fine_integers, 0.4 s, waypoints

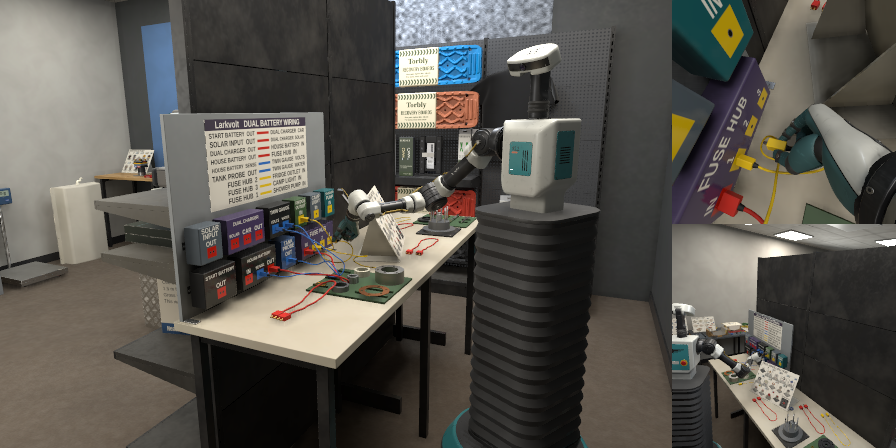R 379 -657 946, 57 -33 -75, -79 -47 -39, 3, tips 16 34 124, 16 58 125, 7 45 62, -10 43 56, -22 42 51. Base. Camera 1450 1037 1453, -52 -83 -21, -84 54 -2
37941,-65720,94572,-24309,15924,-10964,313,1596,3367,12389,1612,5831,12530,688,4530,6246,-993,4335,5570,-2178,4166,5061,0,0,0

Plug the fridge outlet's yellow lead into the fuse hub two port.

37695,-69083,92134,-24230,16790,-11894,0,1940,5873,11384,2069,3241,11329,685,4529,6234,-1007,4275,5592,-2142,4166,5061,-12,-6,-1
